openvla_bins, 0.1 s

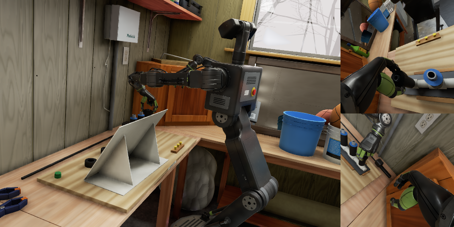R 61 -191 1878, -12 96 24, -99 -14 5, 35, tips 15 22 124, 24 72 126, 6 72 126, -10 40 66, -22 39 60. L -141 -16 1714, -13 96 23, -99 -11 -9, 46, tips 16 -17 125, 24 -78 126, 6 -78 126, -10 -42 56, -22 -42 51. Base. Camera 584, 12 -96 -24

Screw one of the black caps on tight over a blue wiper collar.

128 128 128 128 128 128 91 128 128 128 128 128 128 128 128 128 128 128 128 128 128 128 128 128 128 130 110 123 139 128 130 128 128 126 128 128 126 128 128 128 128 128 128 128 128 128 128
